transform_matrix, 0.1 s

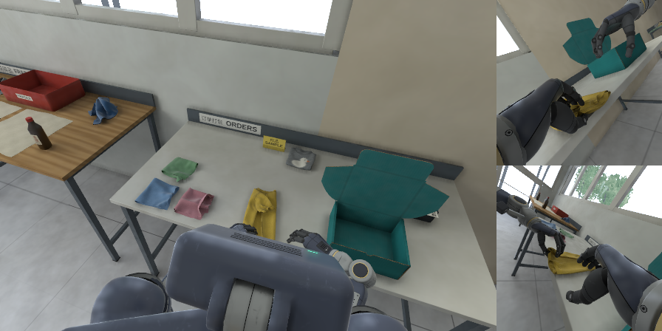R 448 -141 92, 29 48 -83, 60 59 54, 65, tips 15 6 125, 21 87 126, 4 87 125, -13 87 122, -27 89 109. L 500 23 25, 33 -59 -74, -50 55 -67, 19, tips 16 -30 123, 21 -63 125, 4 -65 125, -12 -61 121, -27 -64 109. Base. Camera -62 0 923, 75 7 -66, 13 -99 4
right matrix: -0.751 0.595 0.286 0.448 0.651 0.591 0.476 -0.141 0.114 0.544 -0.831 0.092; gripper: 0.065; thumb: 0.015 0.006 0.125; index: 0.021 0.087 0.126; middle: 0.004 0.087 0.125; ring: -0.013 0.087 0.122; little: -0.027 0.089 0.109
left matrix: -0.800 -0.500 0.332 0.500 -0.590 0.554 -0.587 0.023 0.109 -0.666 -0.738 0.025; gripper: 0.019; thumb: 0.016 -0.030 0.123; index: 0.021 -0.063 0.125; middle: 0.004 -0.065 0.125; ring: -0.012 -0.061 0.121; little: -0.027 -0.064 0.109
base: 0.000 0.000 0.000

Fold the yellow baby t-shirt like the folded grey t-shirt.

right matrix: -0.751 0.595 0.287 0.448 0.651 0.591 0.477 -0.141 0.114 0.545 -0.831 0.092; ring: -0.012 0.087 0.122
left matrix: -0.801 -0.499 0.332 0.499 -0.589 0.555 -0.587 0.023 0.109 -0.666 -0.738 0.023; gripper: 0.013; thumb: 0.016 -0.034 0.122; index: 0.021 -0.061 0.124; middle: 0.004 -0.062 0.125; ring: -0.012 -0.059 0.121; little: -0.027 -0.062 0.109
